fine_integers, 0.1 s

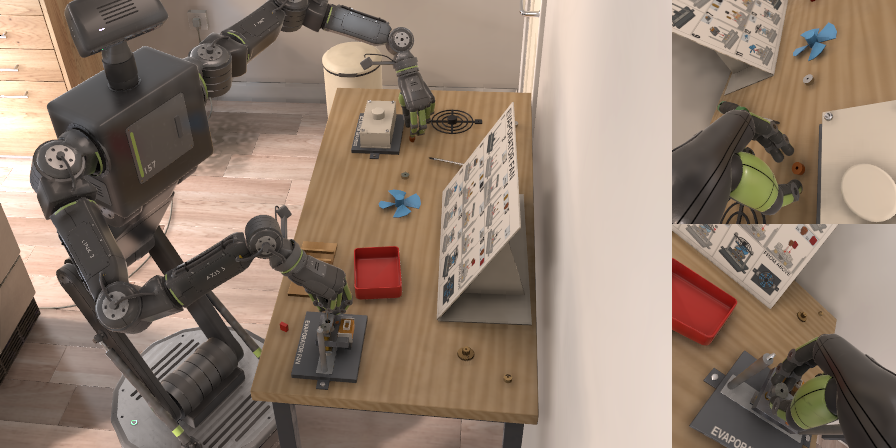R 557 -39 954, 0 0 -100, 86 51 0, 11, tips 15 34 124, 24 59 125, 6 61 125, -10 40 61, -21 40 55. L 316 627 901, 0 0 -100, -85 52 0, 28, tips 15 -25 124, 23 -68 125, 6 -68 125, -10 -40 66, -22 -39 60. Base. Camera 1350 -927 2193, -49 58 -65, 80 60 -7
55685,-3935,95440,-15475,-27328,54,1061,1503,3448,12407,2419,5920,12471,626,6098,12495,-969,4003,6124,-2078,3973,5532,31596,62658,90107,15294,-27368,22,2849,1530,-2492,12414,2325,-6843,12531,597,-6839,12497,-990,-3982,6599,-2166,-3869,5992,0,0,0

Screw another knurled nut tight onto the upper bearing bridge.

55781,-3819,95530,-21622,-22767,73,0,1663,5129,11798,2283,5304,12258,528,5325,12101,-971,4002,5912,-2078,3973,5332,31640,62671,90066,15286,-27362,24,2798,1541,-2488,12412,2352,-6907,12532,597,-6823,12491,-995,-3980,6590,-2146,-3866,6002,8,-15,-1
